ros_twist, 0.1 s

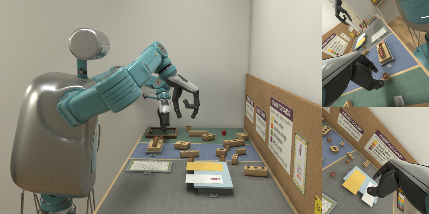R 463 -283 1065, 0 0 -100, 96 -27 0, 17, tips 15 24 124, 16 69 126, 6 44 74. L 469 176 915, 0 0 -100, -4 100 0, 17, tips 15 -24 125, 15 -70 126, 6 -43 74. Base. Camera 183 -1416 1276, 17 97 -16, 99 -17 0

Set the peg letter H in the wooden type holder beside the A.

right_twist: {linear: {x: 0.000, y: 0.000, z: 0.000}, angular: {x: 0.00, y: 0.00, z: 0.00}}
right_gripper: {position: 0.018}
right_thumb: {thumb_x: 0.000, thumb_y: 0.000, thumb_z: 0.000}
right_index: {index_x: 0.000, index_y: 0.000, index_z: 0.000}
right_middle: {middle_x: 0.000, middle_y: 0.000, middle_z: 0.000}
left_twist: {linear: {x: -0.019, y: -0.003, z: -0.045}, angular: {x: 0.00, y: 0.00, z: 0.00}}
left_gripper: {position: 0.017}
left_thumb: {thumb_x: 0.000, thumb_y: 0.000, thumb_z: 0.000}
left_index: {index_x: 0.000, index_y: 0.000, index_z: 0.000}
left_middle: {middle_x: 0.000, middle_y: 0.000, middle_z: 0.000}
cmd_vel: {linear: {x: 0.000, y: 0.000}, angular: {z: 0.00}}
